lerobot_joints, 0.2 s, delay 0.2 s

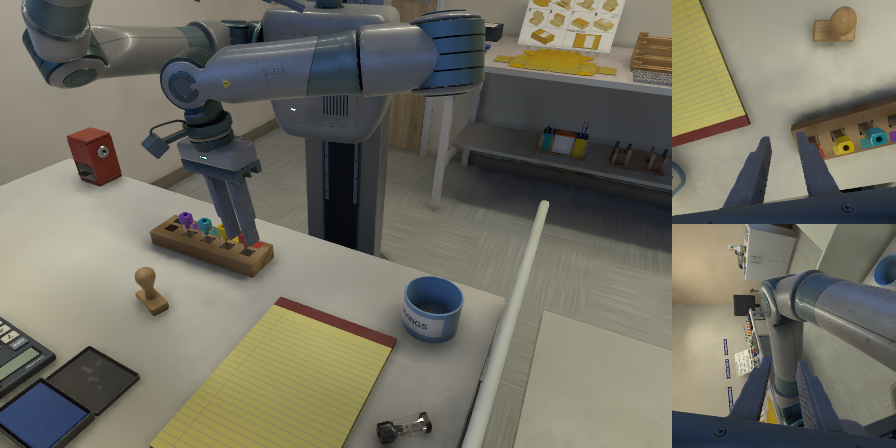R joints 96 16 -52 85 137 -77 62, 488 105 469, -45 80 -39, 7 -41 -91, 34. L joints 105 13 -100 93 105 -91 59, 576 19 107, -5 14 -99, -32 -94 -11, 34. Torso joints 528. Base. Camera 1122 355 531, -80 -25 -54, -30 95 1
{"right_j1.pos": 96.0, "right_j2.pos": 16.3, "right_j3.pos": -52.1, "right_j4.pos": 84.7, "right_j5.pos": 137.0, "right_j6.pos": -77.0, "right_j7.pos": 62.0, "right_grip.pos": 26, "left_j1.pos": 105.0, "left_j2.pos": 13.0, "left_j3.pos": -99.9, "left_j4.pos": 92.9, "left_j5.pos": 105.2, "left_j6.pos": -91.2, "left_j7.pos": 59.1, "left_grip.pos": 27, "t1.pos": 528.2, "forward.pos": 0.0, "left.pos": 0.0, "turn_left.pos": 0.0}

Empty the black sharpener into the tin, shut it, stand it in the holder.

{"right_j1.pos": 92.8, "right_j2.pos": 15.2, "right_j3.pos": -62.4, "right_j4.pos": 92.3, "right_j5.pos": 128.9, "right_j6.pos": -66.8, "right_j7.pos": 71.3, "right_grip.pos": 26, "left_j1.pos": 103.7, "left_j2.pos": 16.8, "left_j3.pos": -102.9, "left_j4.pos": 80.7, "left_j5.pos": 101.7, "left_j6.pos": -99.0, "left_j7.pos": 28.7, "left_grip.pos": 33, "t1.pos": 529.1, "forward.pos": 0.0, "left.pos": 0.0, "turn_left.pos": 0.0}
